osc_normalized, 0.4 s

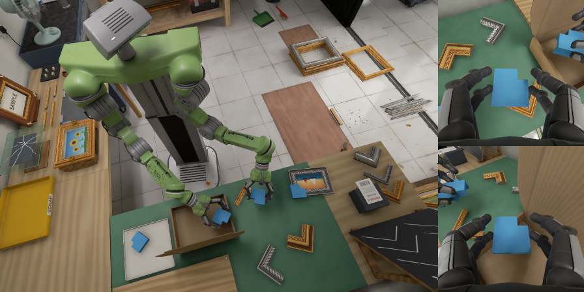R 536 249 136, 43 70 -57, 85 -52 0, 66, tips 18 -41 146, 18 41 147, -18 41 147, -18 -41 147. L 465 431 145, 66 -17 -73, -26 -96 -1, 66, tips 18 41 146, 18 -40 147, -18 -41 146, -18 41 146. Base. Camera 692 304 1162, -45 -2 -89, 10 99 -8

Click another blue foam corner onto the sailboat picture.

[0.000, 0.000, 0.000, 0.000, 0.000, 0.000, -0.05, 0.000, 0.000, 0.000, 0.000, 0.000, 0.000, 0.000, 0.000, 0.000, 0.000, 0.000, 0.000, 0.000, 0.000, 0.000, 0.000, 0.000, 0.000, -0.04, 0.000, 0.000, 0.000, 0.000, 0.000, 0.000, 0.000, 0.000, 0.000, 0.000, 0.006, 0.006, -0.002, 0.113, 0.076]
